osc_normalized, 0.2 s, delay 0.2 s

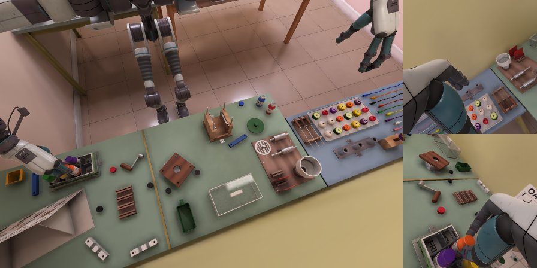R 654 -432 101, 0 0 -100, 80 59 0, 8, tips 22 38 153, 24 78 155, 9 55 79. L 599 660 325, 0 0 -100, -100 0 0, 119, tips 22 14 152, 30 -130 154, 6 -130 154. Base. Camera 957 14 767, -41 12 -91, 27 96 0

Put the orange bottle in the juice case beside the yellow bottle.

[0.003, -0.001, -0.014, 0.000, 0.000, 0.000, 1.00, 0.000, 0.000, 0.000, 0.000, 0.000, 0.000, 0.000, 0.000, 0.000, 0.000, 0.000, 0.000, 0.000, 0.000, 0.000, -1.00, 0.000, 0.000, 0.000, 0.000, 0.000, 0.000, 0.000, 0.000, 0.000, 0.000, 0.000, 0.000]
